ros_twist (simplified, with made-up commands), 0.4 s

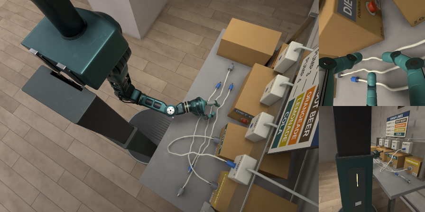R 245 -375 90, 49 -67 -55, -38 41 -83, 42, tips 0 -29 152, 26 15 153, -26 15 152. Base. Camera -120 -365 1028, 23 26 -94, 50 -86 -11

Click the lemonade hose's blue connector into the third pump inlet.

twist: {linear: {x: 0.161, y: 0.056, z: -0.019}, angular: {x: 0.12, y: 0.09, z: 0.66}}
gripper: {position: 0.042}
thumb: {thumb_x: 0.000, thumb_y: 0.000, thumb_z: 0.000}
index: {index_x: 0.000, index_y: 0.000, index_z: 0.000}
middle: {middle_x: 0.000, middle_y: 0.000, middle_z: 0.000}
cmd_vel: {linear: {x: 0.000, y: 0.000}, angular: {z: 0.000}}
